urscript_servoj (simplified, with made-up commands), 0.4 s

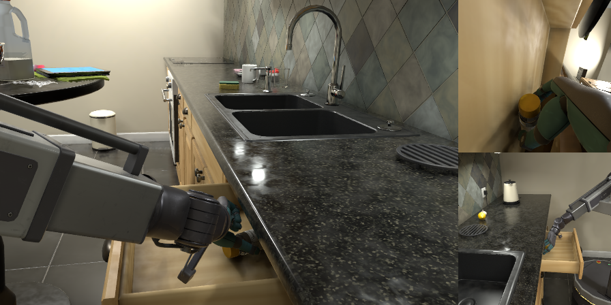R joints -76 62 105 81 -27 -163, 145 689 770, 37 72 -58, -90 44 -2, 68, tips 15 4 122, 23 88 123, 6 88 123, -8 31 75, -18 32 68. Torso joints 674. Camera 500 100 1165, -53 80 -30, 83 56 2
servoj([-1.3237, 1.0864, 0.105, 1.4206, -0.4680, -2.8518])
rq_move(68)
set_thumb([0.015, 0.004, 0.122])
set_index([0.023, 0.088, 0.123])
set_middle([0.006, 0.088, 0.123])
set_ring([-0.008, 0.031, 0.075])
set_little([-0.018, 0.032, 0.068])
set_torso([0.674])

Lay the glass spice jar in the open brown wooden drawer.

servoj([-1.3262, 1.1025, 0.081, 1.3415, -0.4837, -2.7613])
rq_move(74)
set_thumb([0.015, 0.007, 0.122])
set_ring([-0.009, 0.032, 0.078])
set_little([-0.018, 0.032, 0.071])
